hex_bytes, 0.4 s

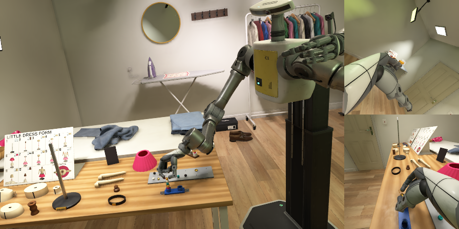R -111 659 1116, -23 81 -54, -93 -2 37, 5, tips 17 35 123, 19 66 123, 7 47 80, -11 43 71. L 326 101 762, -99 11 -1, 0 9 100, 104, tips 9 10 133, 25 -112 135, 6 -113 135, -11 -113 131. Base. Camera 1481, -4 30 95, 99 13 0

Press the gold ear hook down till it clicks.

7E58058078CA7A36DFFFF80B84E8007FE7DB8018008008008008008007FE7FC800800800800000800800800800800800800800800800800800800800800
